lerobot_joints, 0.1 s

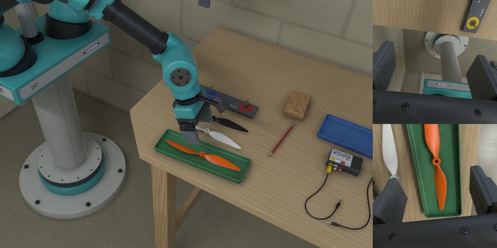R joints -13 53 83 -37 35 28, 791 -121 910, 32 5 -95, 17 -99 0, 83. L joints -11 24 99 -22 62 22, 598 259 1080, 0 0 -100, 0 -100 0, 94. Camera 1141 -767 1658, -37 61 -71, 84 54 3
{"right_j1.pos": -12.6, "right_j2.pos": 52.6, "right_j3.pos": 82.6, "right_j4.pos": -36.5, "right_j5.pos": 34.8, "right_j6.pos": 28.1, "right_grip.pos": 88, "left_j1.pos": -10.7, "left_j2.pos": 24.3, "left_j3.pos": 99.4, "left_j4.pos": -22.3, "left_j5.pos": 62.1, "left_j6.pos": 22.2, "left_grip.pos": 100}

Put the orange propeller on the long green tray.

{"right_j1.pos": -12.9, "right_j2.pos": 51.9, "right_j3.pos": 83.1, "right_j4.pos": -36.2, "right_j5.pos": 35.3, "right_j6.pos": 28.0, "right_grip.pos": 100, "left_j1.pos": -10.7, "left_j2.pos": 24.3, "left_j3.pos": 99.4, "left_j4.pos": -22.3, "left_j5.pos": 62.1, "left_j6.pos": 22.2, "left_grip.pos": 100}
